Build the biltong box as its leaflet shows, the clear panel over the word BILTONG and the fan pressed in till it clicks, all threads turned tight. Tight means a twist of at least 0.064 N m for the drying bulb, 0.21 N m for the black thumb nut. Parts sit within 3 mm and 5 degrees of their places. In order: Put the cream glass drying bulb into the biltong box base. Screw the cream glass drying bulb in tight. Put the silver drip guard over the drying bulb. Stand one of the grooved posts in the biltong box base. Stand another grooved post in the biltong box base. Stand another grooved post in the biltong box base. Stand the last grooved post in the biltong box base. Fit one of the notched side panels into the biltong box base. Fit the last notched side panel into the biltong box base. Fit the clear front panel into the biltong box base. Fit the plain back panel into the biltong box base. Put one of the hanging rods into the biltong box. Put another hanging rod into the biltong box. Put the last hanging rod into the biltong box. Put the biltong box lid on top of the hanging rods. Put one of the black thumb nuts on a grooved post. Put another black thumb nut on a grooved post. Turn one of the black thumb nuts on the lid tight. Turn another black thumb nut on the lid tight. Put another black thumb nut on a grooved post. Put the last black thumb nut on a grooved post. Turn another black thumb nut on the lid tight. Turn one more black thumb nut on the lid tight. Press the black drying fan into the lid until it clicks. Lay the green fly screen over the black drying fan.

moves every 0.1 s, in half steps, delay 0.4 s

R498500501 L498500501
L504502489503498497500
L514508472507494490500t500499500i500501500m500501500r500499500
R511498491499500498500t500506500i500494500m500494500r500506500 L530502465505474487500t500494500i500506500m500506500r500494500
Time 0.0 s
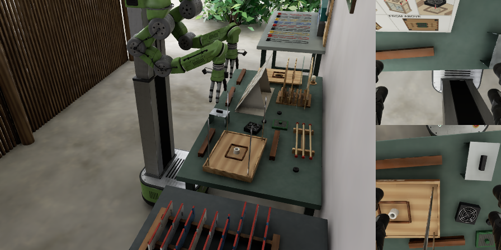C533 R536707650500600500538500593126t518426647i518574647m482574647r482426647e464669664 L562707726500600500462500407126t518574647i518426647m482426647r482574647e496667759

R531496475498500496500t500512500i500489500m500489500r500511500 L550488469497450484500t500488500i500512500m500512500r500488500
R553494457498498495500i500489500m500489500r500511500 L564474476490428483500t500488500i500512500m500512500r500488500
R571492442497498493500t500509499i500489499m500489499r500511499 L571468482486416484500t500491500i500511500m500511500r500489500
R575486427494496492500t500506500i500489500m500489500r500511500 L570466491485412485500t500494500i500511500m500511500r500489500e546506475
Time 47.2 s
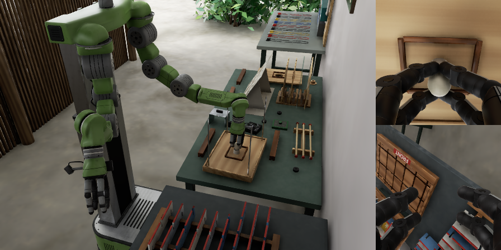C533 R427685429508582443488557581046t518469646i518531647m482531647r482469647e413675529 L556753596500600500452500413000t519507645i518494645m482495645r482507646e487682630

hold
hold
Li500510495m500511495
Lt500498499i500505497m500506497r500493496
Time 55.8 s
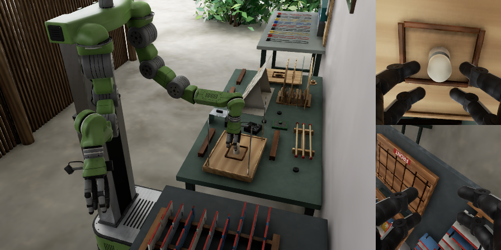C533 R427685429508582443488557581046t518469646i518531647m482531647r482469647e413675529 L552753597500600500466500406047t519532646i518470646m482474646r482525646e483685632

hold
L500474502
L501448506t500503500i500497500m500497500r500504500
L508426525498496500500t500509500i500491500m500491500r500509500
L516422548499490502500t500514500i500486500m500486500r500514500
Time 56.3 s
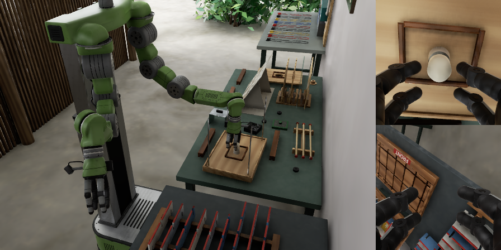C533 R427685429508582443488557581046t518469646i518531647m482531647r482469647e413675529 L552753597500600500466500406041t519529646i518472647m482472646r482528646e483685632

L526428574497486505500t500517500i500482500m500482500r500517500
L535440590495482505500t500518500i500481500m500481500r500519500
L536450602496478507500t500518500i500481500m500481500r500519500
L534454605498476507500t500518500i500481500m500481500r500519500
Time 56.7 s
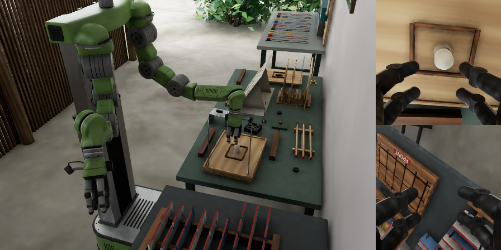C533 R427685429508582443488557581046t518469646i518531647m482531647r482469647e413675528 L553742600500600499467499405051t519534646i518467647m482467646r482533646e483683633

L530460606499474504500t500514500i500485500m500485500r500515500
L527464609499470504500
L519472611501466504500
L512478615503462503500
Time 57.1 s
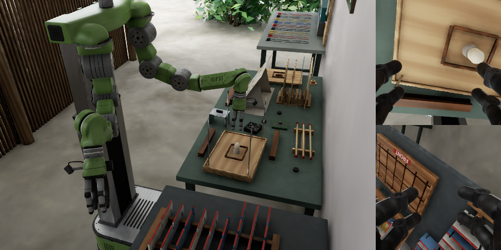C533 R427685429508582443488557581046t518469646i518531647m482531647r482469647e413675529 L560730618497600496481495402095t519556647i518445647m482445647r482555647e487678640

L502492615504456501500
L491502615504448501500
Re502502500 L475518609506442501500e477514539
L461530602508438498500
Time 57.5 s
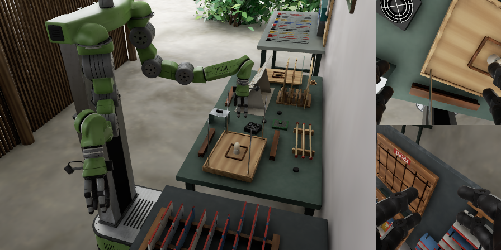C533 R427685429508582443488557581046t518469646i518531647m482531647r482469647e413675528 L565724640495600494503494400118t519567646i518433647m482433647r482567647e492674648

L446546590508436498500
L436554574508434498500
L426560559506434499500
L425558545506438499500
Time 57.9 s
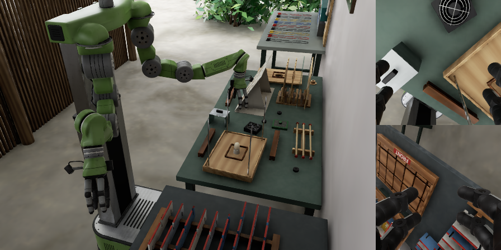C533 R427685429508582443488557581046t518469646i518531647m482531647r482469647e413675528 L563725660496600495535497406119t519567646i518433647m482433647r482567647e490675657

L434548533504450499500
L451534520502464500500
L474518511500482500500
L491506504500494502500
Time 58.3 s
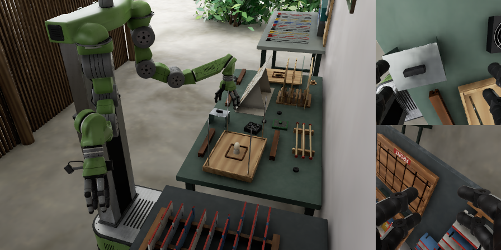C533 R427685429508582443488557581046t518469646i518531647m482531647r482469647e413676528 L549737678500600499577499436119t519567646i518433647m482433647r482567647e477684661

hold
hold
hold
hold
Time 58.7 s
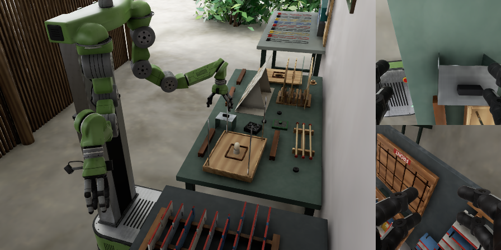C533 R427685429508582443488557581046t518469646i518531647m482531647r482469647e413676528 L541743681501600500589499455119t519567646i518433647m482433647r482567647e467690661

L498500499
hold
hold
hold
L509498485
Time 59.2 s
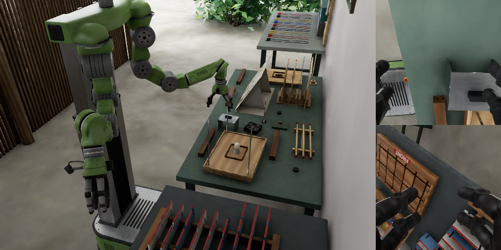C533 R427685429508582443488557581046t518469646i518531647m482531647r482469647e413676528 L541743681500600500589500455119t519567646i518433647m482433647r482567647e468690661

L519498467
L532498447
L542500436
L543510434500502498500
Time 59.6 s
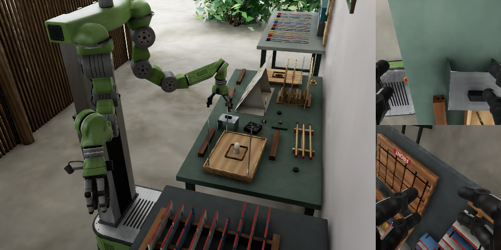C533 R427685429508582443488557581046t518469646i518531647m482531647r482469647e413676528 L541743681500600500589500455119t519567646i518433647m482433647r482567647e468690660

L537524441
L520538466
L505546488
L498544500
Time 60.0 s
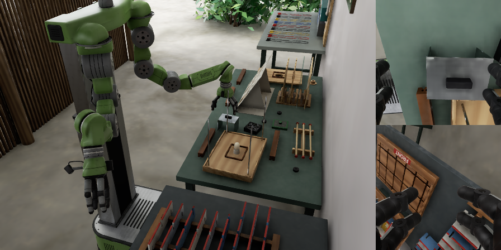C533 R427685429508582443488557581046t518469646i518531647m482531647r482469647e413676528 L548743669499600500589501455119t519567646i518433647m482433647r482567647e472689658

L499536502
L499522502
hold
hold
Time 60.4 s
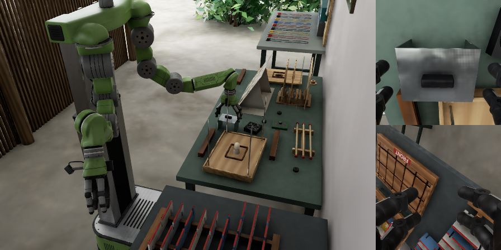C533 R427685429508582443488557581046t518469646i518531647m482531647r482469647e413676528 L552750663499600500589501454119t519567646i518433647m482433647r482567647e476690656

hold
Lt500496500i500502500m500502500r500498500
Lt500494500i500504500m500505500r500496500
Lr500496500
Li500504500m500504500r500496500
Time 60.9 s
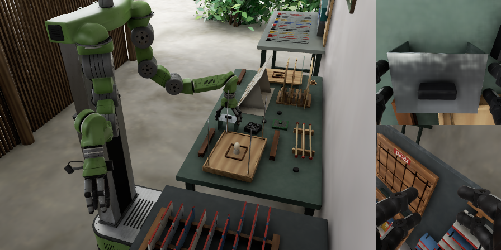C533 R427685429508582443488557581046t518469646i518531647m482531647r482469647e413676528 L552755663500600500589500454119t519567646i518433647m482433647r482567647e476692656

Lt500499500i500503500m500504500r500496500
Lt500499500i500503499m500504499r500496499
Lt500498500i500503500m500504500r500496500
Lt500497500i500504500m500505500r500496500
Lt500497500i500505500m500500501r500499500
Lt500497500i500499500
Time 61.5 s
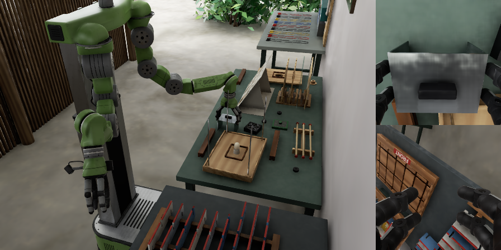C533 R427685429508582443488557581046t518469646i518531647m482531647r482469647e413676528 L552755663500600500589500454106t519561647i518439647m482439647r482561647e475692656

Lt500497501i500505501m500507501r500493501
Lt500491502i500516502m500518501r500482502
Lt500484502i500528501m500528500r500473501
Lt500483501i500528500m500528500r500472500
L498498500
L498486500
L498470500i500526500
L499456502
L499450502
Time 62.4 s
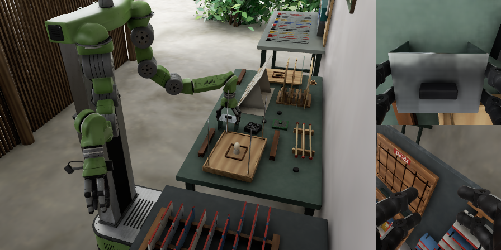C533 R427685429508582443488557581046t518469646i518531647m482531647r482469647e413676528 L552755663500600500589500454099t519557647i518443647m482443647r482557647e475692656

L499454502
L500462500
L500478500
hold
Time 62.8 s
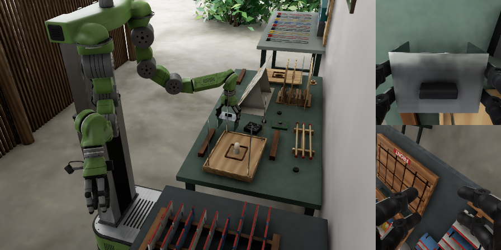C533 R427685429508582443488557581046t518469646i518531647m482531647r482469647e413676528 L552750663500600500589500454099t519557647i518443647m482443647r482557647e475691656

hold
hold
L517484496503490503500
L539466490508476508500
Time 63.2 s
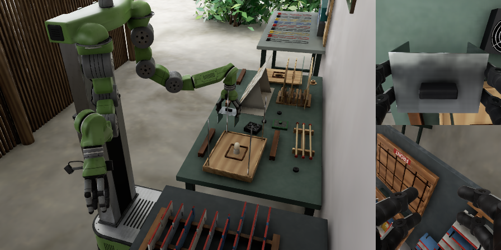C533 R427685429508582443488557581046t518469646i518531647m482531647r482469647e413676528 L552743663501600500589500454099t519557647i518443647m482443647r482557647e476689656

L562448485511464512500
L573438478513454511500
L579428468515442509500
L569426456514436505500
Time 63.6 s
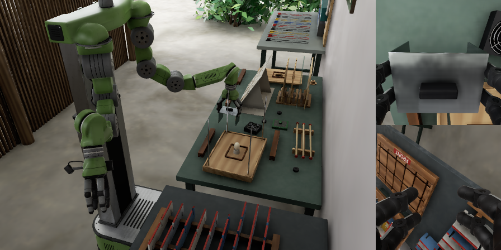C533 R427685429508582443488557581046t518469646i518531647m482531647r482469647e413676528 L555741662499600501591502458099t519557647i518443647m482443647r482557647e477688656

L555428439512430499500
L537432423508426492500
L515446410505426486500
L496458400502428483500
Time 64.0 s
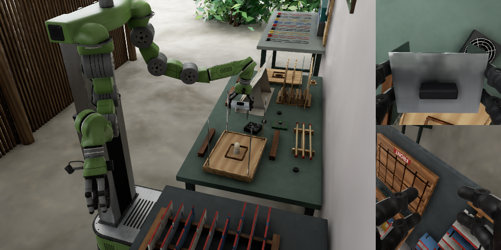C533 R428685429508582443488557581046t518469646i518531647m482531647r482469647e413676528 L569729657488599509599512494098t519557647i518443647m482443647r482557647e497676653

L476478395498434484500
L464492398496442484500
L455508400495450489500
L451516403496456491500
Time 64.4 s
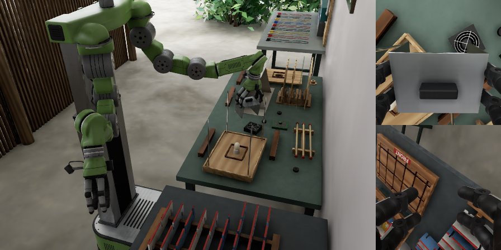C533 R427685429508582443488557581046t518469646i518531647m482531647r482469647e413676528 L576717640490599508589505544098t519557647i518443647m482443647r482557647e507666646

L448526406494462493500
L449532410495466497500
L451540419496472499500
L458546432498478500500
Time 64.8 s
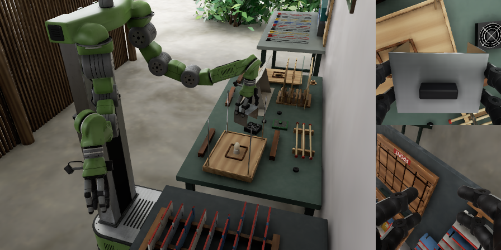C533 R427685429508582443488557581046t518469646i518531647m482531647r482469647e413676528 L569716619498600504565499576098t519557647i518443647m482443647r482557647e500673638

L470556454498486500500
L484558475498492500500
L492562492
L496560501
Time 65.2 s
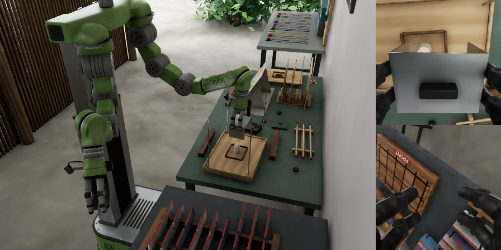C533 R427685429508582443488557581046t518469646i518531647m482531647r482469647e413676528 L559723600500600501546499589098t519557647i518443647m482443647r482557647e492681631

L499556504
L499546504
L499526504
hold
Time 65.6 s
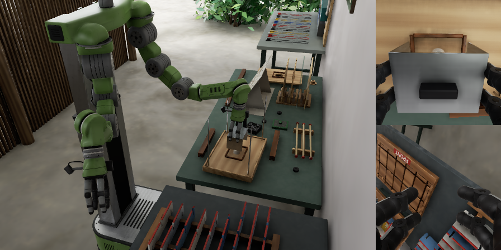C533 R427685429508582443488557581046t518469646i518531647m482531647r482469647e413676528 L556736595499600501541499591098t519557647i518443647m482443647r482557647e489686629

hold
hold
hold
hold
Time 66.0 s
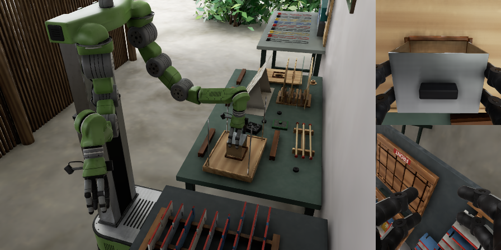C533 R427685429508582443488557581046t518469646i518531647m482531647r482469647e413676528 L556744595499600501541499591098t519557647i518443647m482443647r482557647e488688630

L501498504
hold
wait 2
L496504501
L496512501
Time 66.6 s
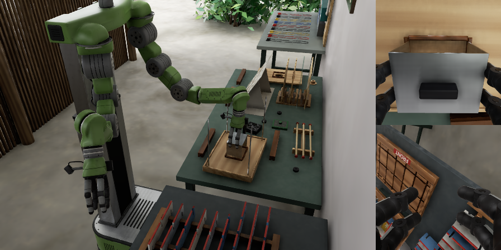C533 R427685429508582443488557581046t518469646i518531647m482531647r482469647e413676528 L556744595499600501541499591098t519557647i518443647m482443647r482557647e487688630

L496516501
L498514500
hold
L499502502
hold
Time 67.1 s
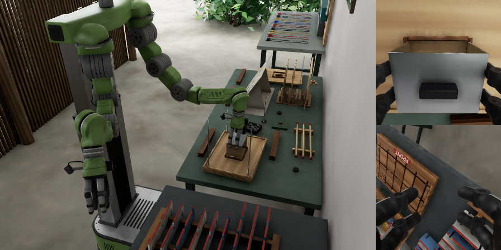C533 R427685429508582443488557581046t518469646i518531647m482531647r482469647e413676528 L556746595499600501541499591098t519557647i518443647m482443647r482557647e487688630

hold
Lt500488501i500520501m500521501r500479501
L499500502t500496500i500507501m500507501r500493501
Lt500501500i500499500m500499500r500501500
Lt500501500i500499500m500499500r500501500
Lt500502500i500498500m500498500r500502500
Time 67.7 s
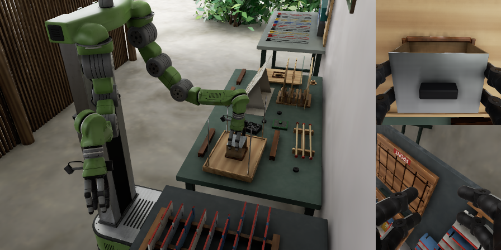C533 R427685429508582443488557581046t518469646i518531647m482531647r482469647e413676528 L556748595500600501541500591100t519558647i518442647m482443647r482558647e487688630

Lt500502500i500498500m500498500r500502500
Lt500506500i500494500m500494500r500505500
Lr500505500
hold
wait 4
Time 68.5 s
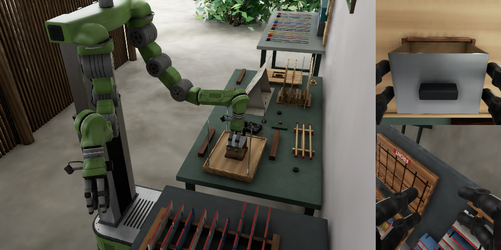C533 R427685429508582443488557581046t518469646i518531647m482531647r482469647e413676528 L555748595499600501541499591115t519565647i518435647m482436647r482565647e487688630

L499474502
L499448504500498500500t500497500i500502500m500502500r500498500
L505420513502496500500t500491500i500507500m500507500r500492500
L510408524502490501500t500488500i500511500m500511500r500488500
L522408546500480502500i500511500m500511500r500488500
L531420568501470504500t500494500i500511500m500511500r500488500
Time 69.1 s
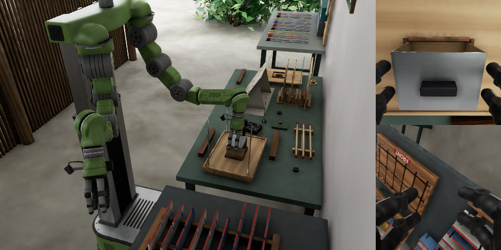C533 R427685429508582443488557581046t518469646i518531647m482531647r482469647e413676528 L556745595500600501541499591115t519565647i518435647m482435647r482565647e487688630

L535428584501464504500t500496500i500511500m500511500r500488500
L534432588502462501500t500496500i500511500m500511500r500488500
L527438594503458497500t500494500i500511500m500511500r500488500
L522444598503456495500t500492500i500511500m500511500r500488500
